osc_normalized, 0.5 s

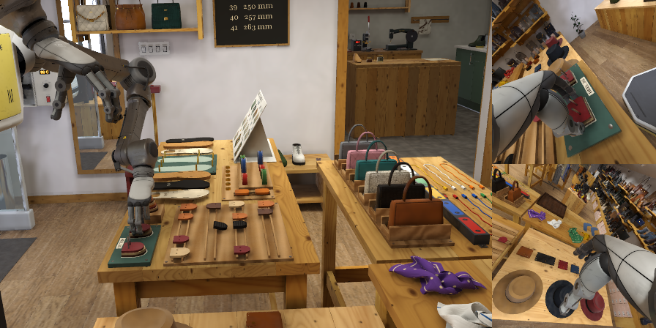R 528 -239 1337, 0 0 -100, 100 0 0, 104, tips 9 -10 133, 25 112 135, 7 113 135, -11 113 131. L 398 201 900, 0 0 -100, -27 96 0, 50, tips 13 -15 134, 26 -82 135, 6 -82 135, -11 -46 60. Base. Camera 1045 -1108 1521, -22 93 -29, 97 22 -3

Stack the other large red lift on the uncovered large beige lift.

[0.000, 0.000, 0.000, 0.000, 0.000, 0.000, -1.00, 0.000, 0.000, 0.000, 0.000, 0.000, 0.000, 0.000, 0.000, 0.000, 0.000, 0.000, 0.000, 0.001, 0.001, 0.001, 0.000, 0.000, 0.000, -0.03, 0.000, 0.078, 0.006, -0.001, -0.033, 0.001, -0.004, -0.045, 0.005, 0.000, 0.000, 0.000, 0.000, 0.000, 0.000]
